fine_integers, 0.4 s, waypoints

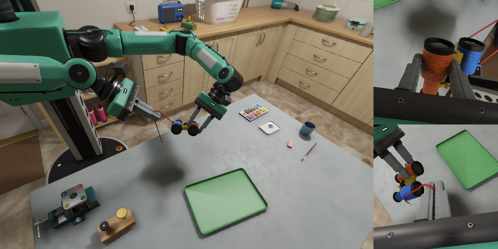R 543 374 286, 31 73 -60, 91 -42 -4, 1. L 520 525 168, 13 -64 -76, -63 -64 44, 39. Camera 934 281 637, -64 33 -69, 41 91 5
54312,37418,28596,-20619,-12876,-9915,85,52027,52456,16808,23590,-7786,4586,3854

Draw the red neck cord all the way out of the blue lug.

58587,33420,34812,-21953,-12538,-9555,0,52020,52434,16843,23583,-7786,4582,2620
